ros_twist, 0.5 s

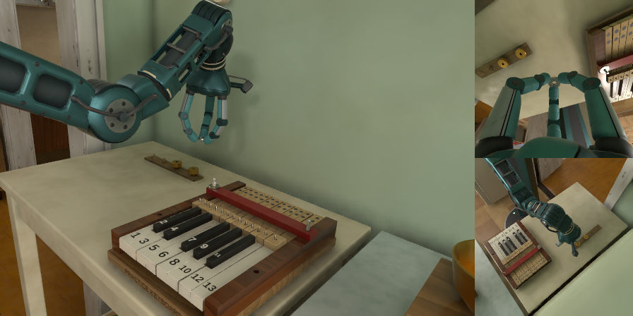R 383 463 134, -9 -10 -99, -2 -99 11, 16, tips 0 -16 152, 14 8 152, -14 8 152. Base. Camera 513 -300 358, -6 94 -33, 99 8 6

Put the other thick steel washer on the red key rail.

twist: {linear: {x: 0.178, y: -0.200, z: 0.023}, angular: {x: 0.02, y: -0.05, z: -0.29}}
gripper: {position: 0.001}
thumb: {thumb_x: 0.000, thumb_y: 0.000, thumb_z: 0.000}
index: {index_x: 0.000, index_y: 0.000, index_z: 0.000}
middle: {middle_x: 0.000, middle_y: 0.000, middle_z: 0.000}
cmd_vel: {linear: {x: 0.000, y: 0.000}, angular: {z: 0.000}}
